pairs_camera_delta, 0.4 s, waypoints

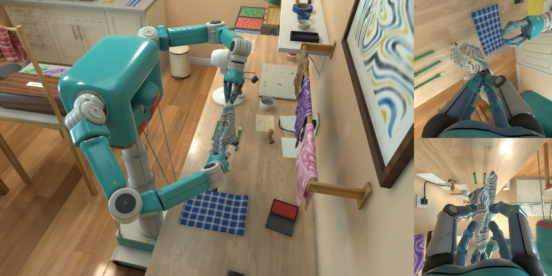R 52 84 1180, 15 -19 97, -63 -78 -6, 32, tips 0 -23 123, 23 0 122, 0 23 122, -23 0 122. L 94 -152 1215, -18 95 28, 26 31 -91, 0, tips 0 6 125, 6 0 128, 0 -7 125, -7 0 128. Base. Camera 2011, -1 -73 -69

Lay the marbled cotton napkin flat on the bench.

R: position x=+2 y=-6 z=+4 rotation rx=+0.5 ry=-1.4 rz=-1.2 grip=+2 thumb thumb_x=+0 thumb_y=-1 thumb_z=+1 index index_x=+2 index_y=+0 index_z=+1 middle middle_x=+0 middle_y=+2 middle_z=+1 ring ring_x=-2 ring_y=+0 ring_z=+1 | L: position x=+4 y=+1 z=-2 rotation rx=+1.5 ry=+13.8 rz=+6.7 thumb thumb_x=+0 thumb_y=-15 thumb_z=-9 index index_x=-25 index_y=+0 index_z=-15 middle middle_x=+0 middle_y=+22 middle_z=-14 ring ring_x=+26 ring_y=+0 ring_z=-15 | base forward=+0 left=+0 turn_left=+0.0
